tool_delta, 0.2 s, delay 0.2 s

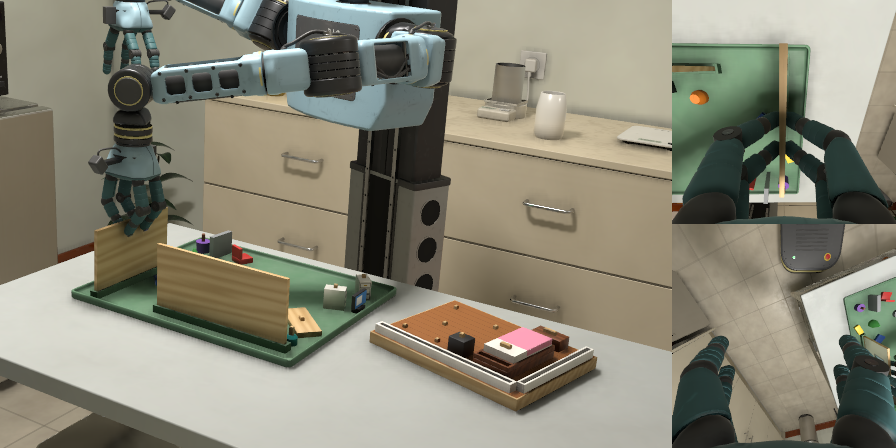R -375 283 1751, 0 100 0, 63 0 -78, 112, tips 19 -66 131, 19 66 131, -19 66 131, -19 -66 131. L -299 470 1400, -1 100 -1, -87 -1 49, 0, tips 19 6 130, 19 -9 131, -19 -9 130, -19 6 131. Base. Camera 577, 2 31 95, 100 -6 0

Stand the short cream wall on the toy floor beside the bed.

R500500500 L500501454t500477485i500536473m500535474r500466473 B500500500
